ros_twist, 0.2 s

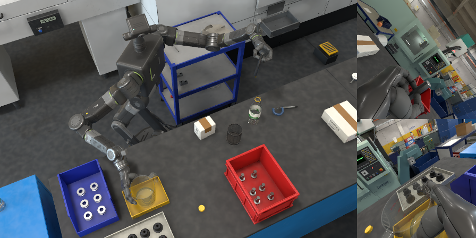R 278 -681 109, 88 1 -48, 1 -100 -1, 96, tips 13 -13 121, 21 123 111, 3 119 119, -13 114 118, -28 111 98. L 640 70 380, -12 -99 -6, -99 11 9, 2, tips 18 -34 106, 19 -57 107, 7 -45 63, -10 -43 56, -22 -42 51. Camera 752 -1236 1641, -24 53 -81, 93 35 -5

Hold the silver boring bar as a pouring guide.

right_twist: {linear: {x: 0.000, y: 0.000, z: 0.000}, angular: {x: 0.00, y: 0.00, z: 0.00}}
right_gripper: {position: 0.096}
right_thumb: {thumb_x: 0.001, thumb_y: -0.015, thumb_z: -0.007}
right_index: {index_x: 0.000, index_y: 0.009, index_z: -0.009}
right_middle: {middle_x: 0.000, middle_y: 0.013, middle_z: -0.010}
right_ring: {ring_x: 0.000, ring_y: 0.010, ring_z: -0.006}
right_little: {little_x: -0.001, little_y: 0.009, little_z: -0.008}
left_twist: {linear: {x: 0.000, y: 0.000, z: 0.000}, angular: {x: 0.00, y: 0.00, z: 0.00}}
left_gripper: {position: 0.000}
left_thumb: {thumb_x: 0.000, thumb_y: 0.000, thumb_z: 0.000}
left_index: {index_x: 0.000, index_y: 0.000, index_z: 0.000}
left_middle: {middle_x: 0.000, middle_y: 0.000, middle_z: 0.000}
left_ring: {ring_x: 0.000, ring_y: 0.000, ring_z: 0.000}
left_little: {little_x: 0.000, little_y: 0.000, little_z: 0.000}
